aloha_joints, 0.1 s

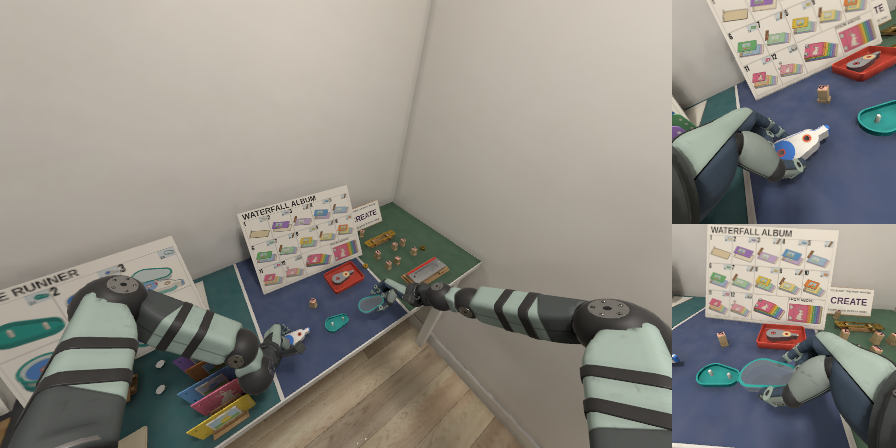R joints 93 41 45 89 -9 -11 -35, 544 -98 79, -20 68 -71, 96 28 0, 25, tips 13 10 105, 12 57 106, 5 37 53, -8 36 47. L joints 92 37 44 126 33 69 21, 435 150 31, 29 -40 -87, -83 -56 -1, 20, tips 13 -16 104, 13 -60 105, 6 -38 53, -8 -35 48. Torso joints 764. Base. Camera 141 4 707, 78 4 -63, 5 -100 0
[1.604, 0.646, 0.768, 2.205, 0.580, 1.205, 0.365, 0.25, 0.013, -0.016, 0.104, 0.013, -0.060, 0.105, 0.006, -0.038, 0.053, -0.008, -0.035, 0.048, 1.630, 0.714, 0.779, 1.550, -0.149, -0.193, -0.604, 0.31, 0.013, 0.010, 0.105, 0.012, 0.057, 0.106, 0.005, 0.037, 0.053, -0.008, 0.036, 0.047, 0.764, 0.000, 0.000, 0.000]

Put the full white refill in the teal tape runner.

[1.537, 0.692, 1.001, 2.239, 0.931, 1.184, 0.532, 0.06, 0.014, -0.029, 0.101, 0.014, -0.047, 0.102, 0.006, -0.038, 0.053, -0.008, -0.036, 0.047, 1.629, 0.714, 0.779, 1.549, -0.150, -0.194, -0.604, 0.13, 0.013, 0.024, 0.103, 0.014, 0.045, 0.102, 0.005, 0.037, 0.053, -0.008, 0.036, 0.047, 0.764, 0.000, 0.000, 0.000]
